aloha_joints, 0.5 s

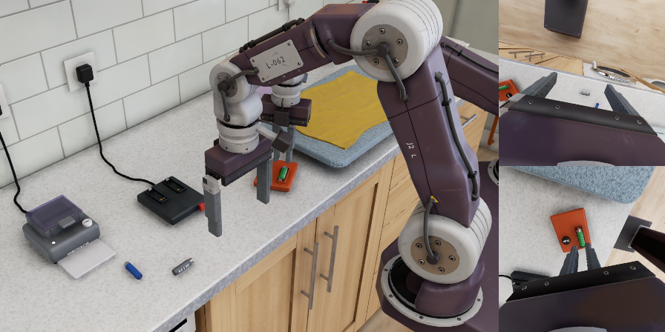R joints -14 62 50 4 70 -106, 552 -50 89, -4 6 -100, -88 -47 0, 18. L joints 12 16 108 0 56 -12, 393 257 197, 0 0 -100, 0 100 0, 110. Torso joints 749. Camera -137 796 829, 56 -59 -58, -73 -69 0
[0.207, 0.279, 1.880, 0.001, 0.983, -0.208, 1.00, -0.239, 1.080, 0.864, 0.069, 1.217, -1.846, 0.16, 0.749]

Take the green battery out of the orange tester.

[0.207, 0.279, 1.880, 0.001, 0.983, -0.208, 1.00, -0.239, 1.136, 0.892, 0.072, 1.134, -1.852, 0.16, 0.749]
